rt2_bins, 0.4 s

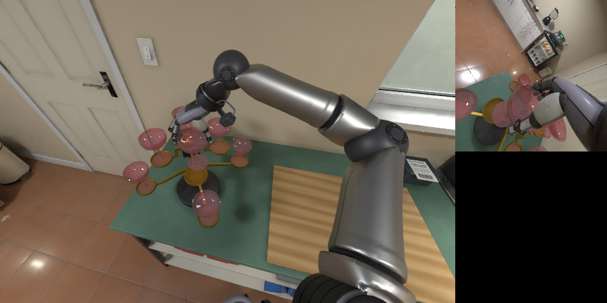R 480 -70 381, 2 -1 -100, 41 91 0, 75, tips 13 -5 104, 17 84 106, 3 81 106, -11 77 102. Base. Head -21 46. Camera 126 -31 696, 65 -25 -72, -36 -93 0

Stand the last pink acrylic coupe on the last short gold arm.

0 127 135 122 128 128 135 63 128 128 128 128 128 128 128 128 128 128 128 128 128 128 128 128 128
